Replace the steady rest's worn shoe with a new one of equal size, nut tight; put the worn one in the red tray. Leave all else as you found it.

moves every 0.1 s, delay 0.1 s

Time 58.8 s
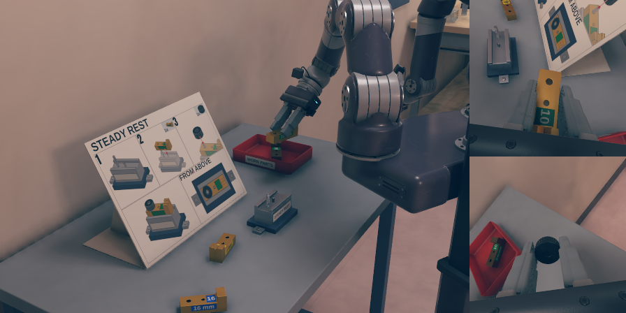C523 R593652672454560566589531534031e628549623 L527648625445567451433500574030e565565603

B480499571
B482499564
B485500554
B488500544
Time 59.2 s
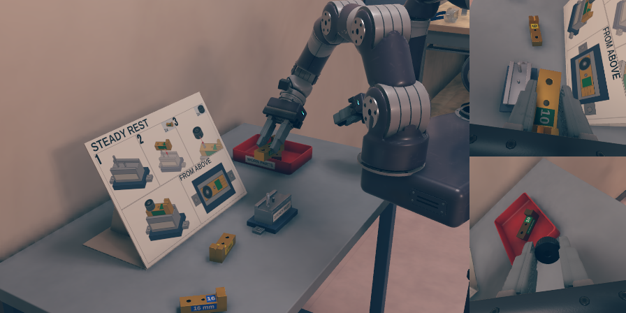C523 R574651658442560555580531551031e618549617 L519648599456567441420500560030e561565584

B491500532
B495500520
hold
hold
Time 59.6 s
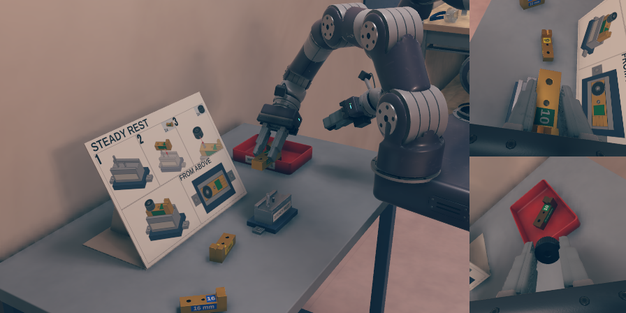C523 R567652651438560550576531558031e613549614 L517648587461567437415500553030e560565575

hold
hold
hold
hold
